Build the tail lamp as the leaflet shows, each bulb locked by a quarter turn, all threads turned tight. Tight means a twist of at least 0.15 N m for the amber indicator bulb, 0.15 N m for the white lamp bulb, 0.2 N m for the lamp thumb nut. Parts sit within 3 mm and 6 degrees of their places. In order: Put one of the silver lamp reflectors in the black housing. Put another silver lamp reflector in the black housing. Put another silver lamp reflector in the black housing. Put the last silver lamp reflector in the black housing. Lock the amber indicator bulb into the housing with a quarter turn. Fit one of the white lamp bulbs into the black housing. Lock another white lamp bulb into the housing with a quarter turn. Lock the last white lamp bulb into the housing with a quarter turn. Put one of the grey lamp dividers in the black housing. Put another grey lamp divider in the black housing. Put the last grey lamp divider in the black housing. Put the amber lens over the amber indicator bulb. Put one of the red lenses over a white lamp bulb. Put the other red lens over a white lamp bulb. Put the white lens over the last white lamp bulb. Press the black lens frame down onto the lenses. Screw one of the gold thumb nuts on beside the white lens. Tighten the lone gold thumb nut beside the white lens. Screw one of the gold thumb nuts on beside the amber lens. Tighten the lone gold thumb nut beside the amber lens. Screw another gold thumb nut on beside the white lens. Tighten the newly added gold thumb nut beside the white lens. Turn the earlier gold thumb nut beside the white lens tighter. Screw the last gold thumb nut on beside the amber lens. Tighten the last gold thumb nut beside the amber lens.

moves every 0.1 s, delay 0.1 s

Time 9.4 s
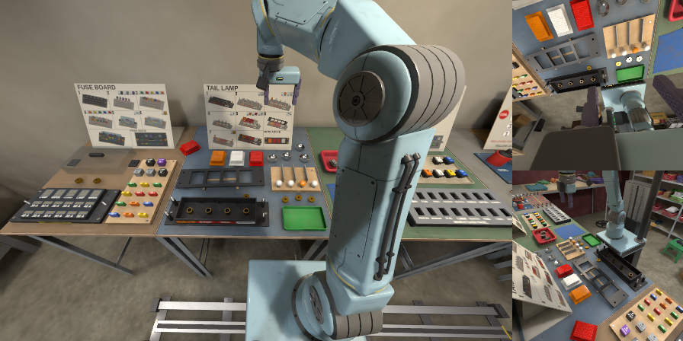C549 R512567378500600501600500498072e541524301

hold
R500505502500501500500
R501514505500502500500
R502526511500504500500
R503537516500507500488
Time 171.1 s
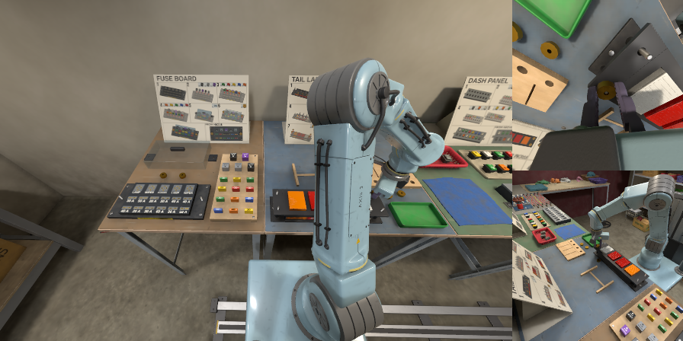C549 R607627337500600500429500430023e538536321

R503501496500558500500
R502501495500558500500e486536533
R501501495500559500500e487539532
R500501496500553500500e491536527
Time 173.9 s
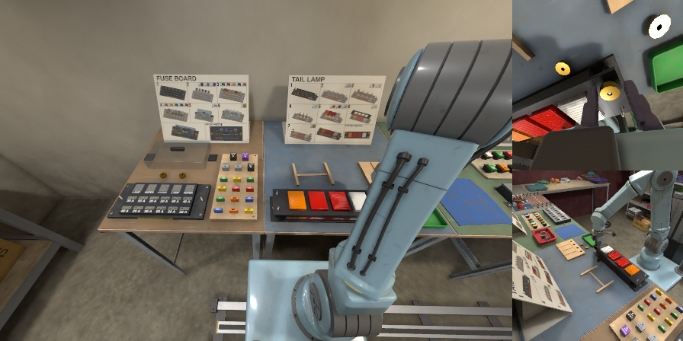C549 R601627335500600500599500484035e555522296

R502500495500459500500
R503500498500474500479
R503500500500491500500
R502500501500505500500
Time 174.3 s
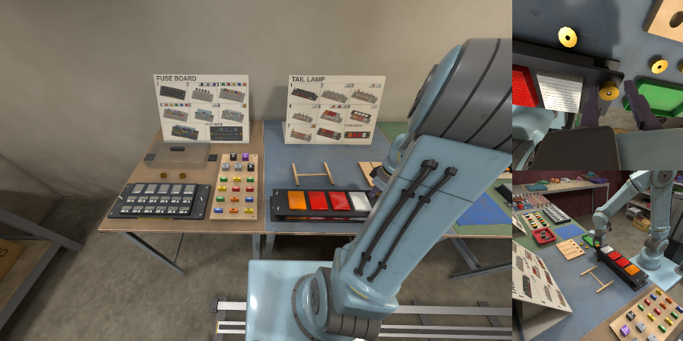C549 R602627333500600500590500544035e558521292

R500500503500525500500
R500500505500544500500e490503510
R501500506500552500500e488504513
R501500506500555499500e489504514
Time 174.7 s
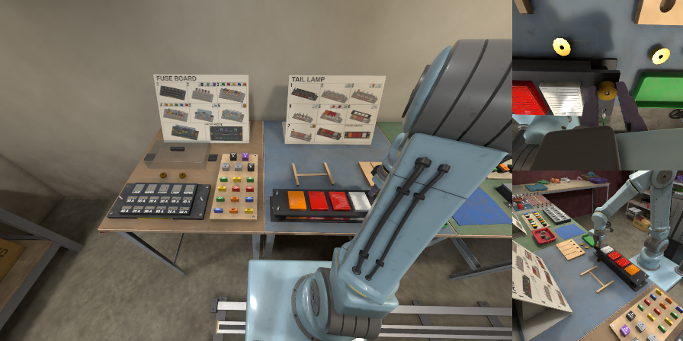C549 R602627334500600500599500512025e557522294

R502500505499555500500e489504515
R503500505499554500500e488506517
R504500504499554500500e487508517
R505500503500554500500e486509519
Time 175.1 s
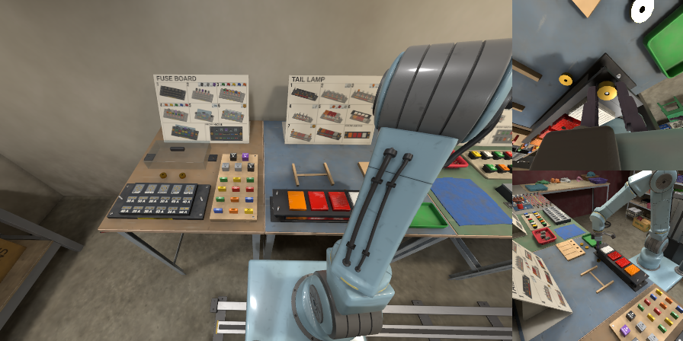C549 R603627337500600500576500435025e552524300

R506500502500555500500
R506500501499554500500
R506500500499554500500
R506500499499554500500
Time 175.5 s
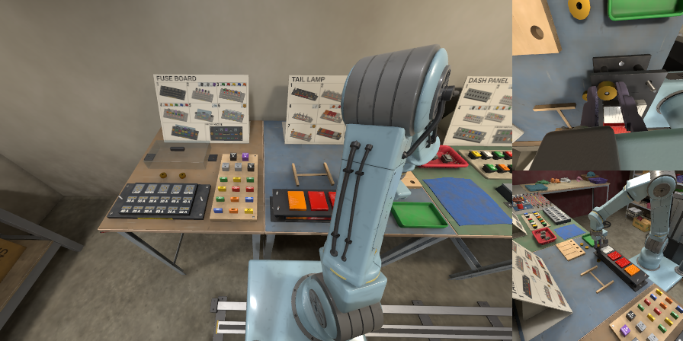C549 R605627338500600500504500400025e545528309

R505500498499553500500
R505500497500553500500e481522529
R504500496500554500500e481525531
R503500496499554500500e483526529
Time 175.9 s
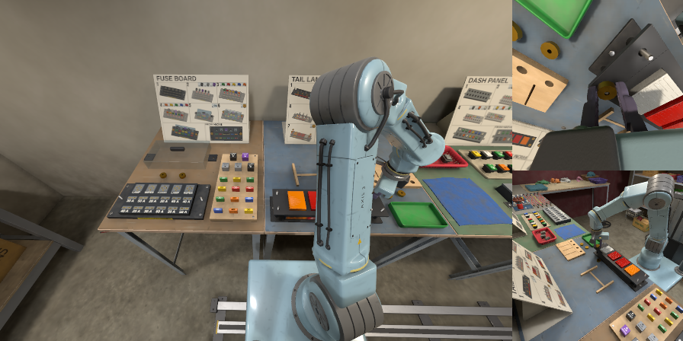C549 R607627337500600500430500429025e538536320

R502500496499554500500
R501500495500554500500
R500501495500555500500
R499501495500555500500
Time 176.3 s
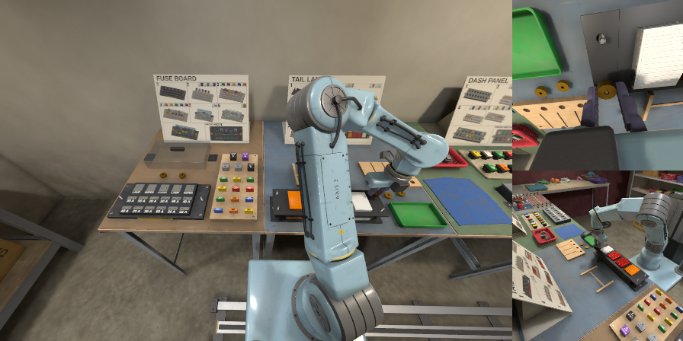C549 R608627335500600500400500503024e532548332

R498501495500554500500
R497501496499554500500
R496501497499554500500
R496501498500553500500
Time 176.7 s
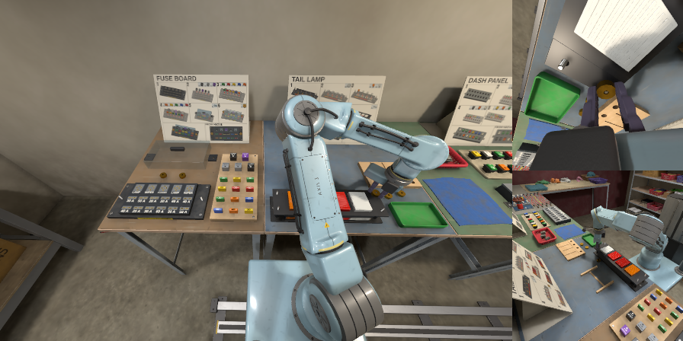C549 R607627333500600500434500575023e527562343

R497501499500536500500
R499501500500514500500
hold
R500501501
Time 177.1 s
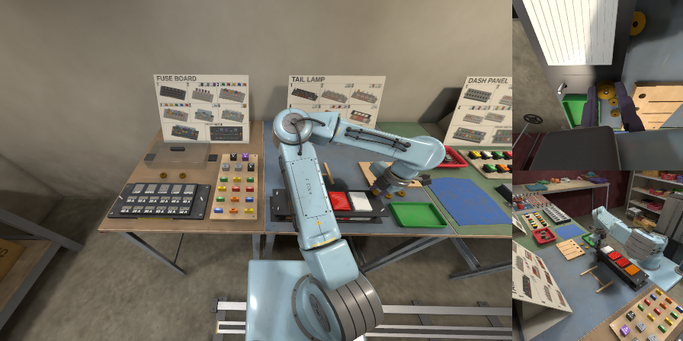C549 R606627332500600500481500598023e526573349

R500501501500499500512
R501501500500495500500
R502501499500489500500
R504501499500473500500
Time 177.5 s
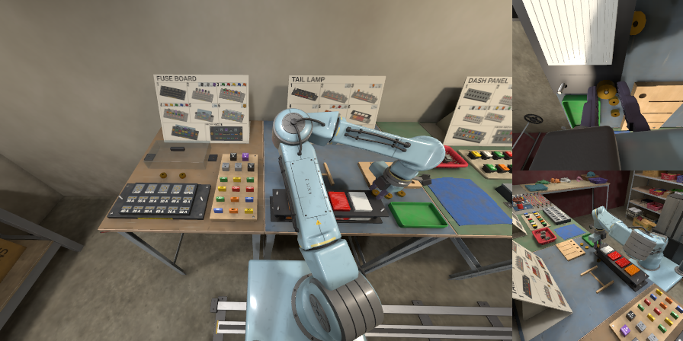C549 R606627332500600500479500598032e526572349

R506500500500455500500
R506500502500446500500
R505500505500444500500
R503500507500444500500e510467477
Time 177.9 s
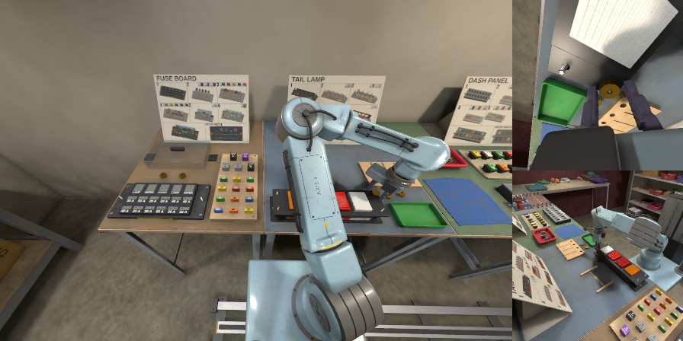C549 R608628332500600500429500570035e528561342

R502499507500445500500e511469476
R501499508500445500500e512469474
R499499508500444500500e514470473
R497500507500445500500e514472473
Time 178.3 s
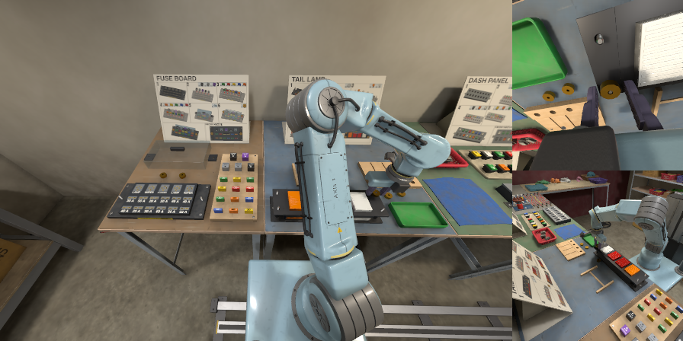C549 R609628335500600500400500493035e533546332

R496500506500444500500e515474472
R495500505501444500500e516477472
R493500505501444500500
R492499503500445500500
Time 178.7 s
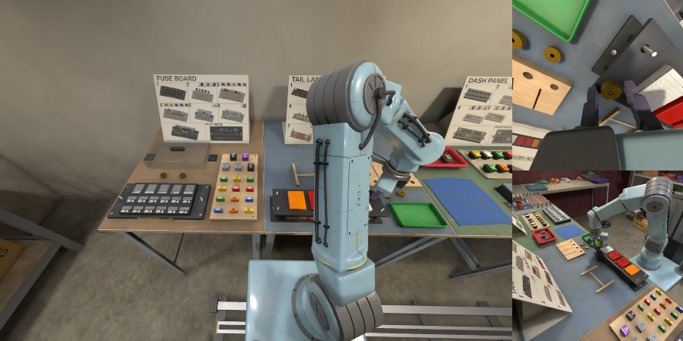C549 R608628338500600500439500420035e540535320

R492499501500445500500
R492500499500445500500
R492500498500445500500
R493500497500445500500
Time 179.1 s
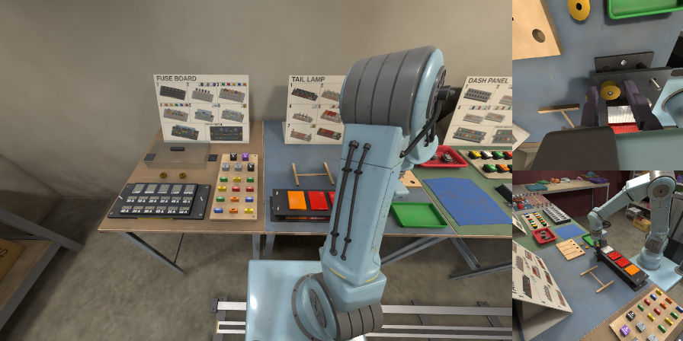C549 R604628339500600500520500402035e547527308

R494500495500445500500
R495500494501445500500e510493482
R496499493501444500500e509494484
R498499492500444500500
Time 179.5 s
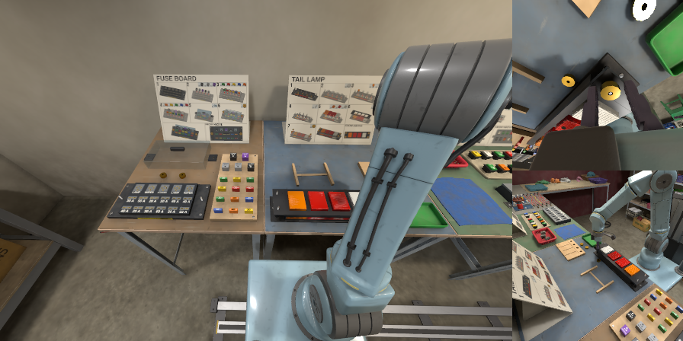C549 R602628337500600500586500449035e553523299

R500500492500446500500
R501500494500457500500
R503500497500473500479
R503500500500490500500
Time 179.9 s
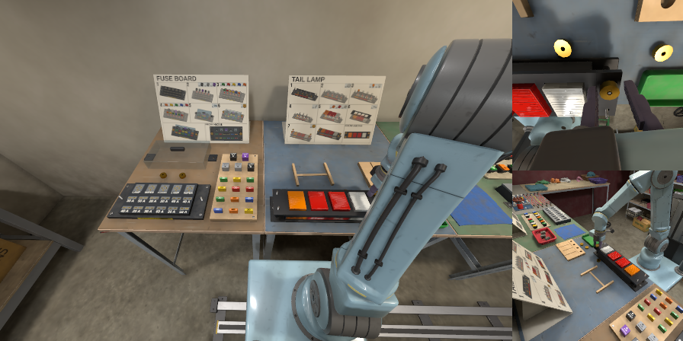C549 R601628334500600500597500524035e557521293

R502500501500506500500
R500500503500525500500
R500500505500544500500
R500500506500553500500
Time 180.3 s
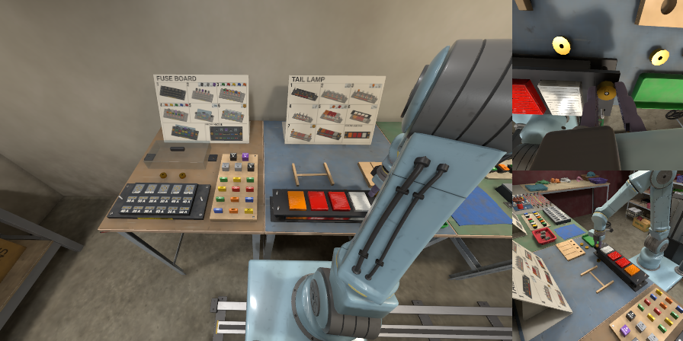C549 R602628334500600500598500517024e557522294

R501500506500555500500e488505515
R502500505500554500500e486506517
R503500505500554500500
R504500504499555500500
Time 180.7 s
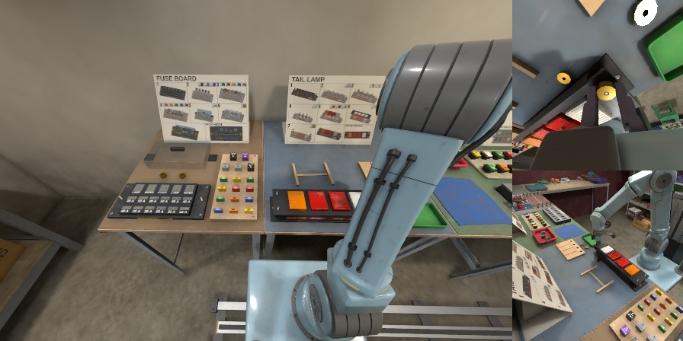C549 R603628336500600500581500441023e552523300

R505500503499555500500
R505500502500554500500
R506500501500554500500e483514525
R506500500499554500500
